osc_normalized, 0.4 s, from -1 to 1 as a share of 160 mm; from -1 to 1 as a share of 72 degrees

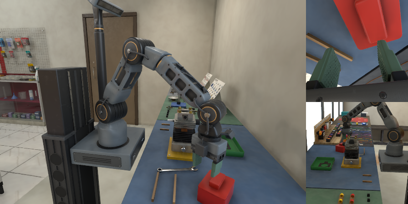R 474 -210 117, -1 0 -100, 76 -65 -1, 58. Base. Camera 382 -715 456, -16 96 -25, 99 17 1

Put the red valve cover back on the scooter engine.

[0.120, -0.136, 0.013, 0.003, 0.003, 0.130, -0.24, 0.000, 0.000, 0.000]
